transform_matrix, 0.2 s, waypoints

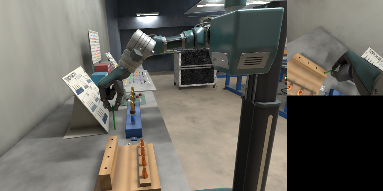R 528 158 982, 1 1 -100, 100 0 1, 0, tips 15 37 124, 16 54 126, 7 44 69, -10 41 62, -21 40 56. Base. Camera 444 707 1180, -4 -96 -29, -100 5 -5
matrix: -0.005 1.000 0.014 0.528 1.000 0.005 0.011 0.158 0.011 0.014 -1.000 0.982; gripper: 0.000; thumb: 0.015 0.037 0.124; index: 0.016 0.054 0.126; middle: 0.007 0.044 0.069; ring: -0.010 0.041 0.062; little: -0.021 0.040 0.056
base: 0.000 0.000 0.000

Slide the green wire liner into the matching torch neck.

matrix: -0.005 1.000 0.012 0.520 1.000 0.005 0.009 0.097 0.009 0.012 -1.000 0.996; thumb: 0.015 0.041 0.123; index: 0.016 0.049 0.124; little: -0.021 0.040 0.055
